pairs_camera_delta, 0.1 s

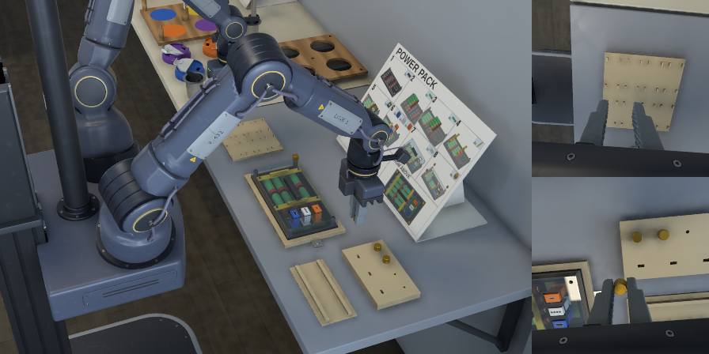R 196 82 1603, -1 78 62, 36 59 -73, 15. L -88 -192 1918, -2 78 63, 93 -21 29, 28. Base. Camera 1169, 2 -78 -63

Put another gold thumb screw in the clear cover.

R: position x=-47 y=-33 z=+39 rotation rx=+0.1 ry=-0.2 rz=+0.1 grip=-15 | L: position x=+0 y=+0 z=+0 | base forward=+0 left=+0 turn_left=+0.0
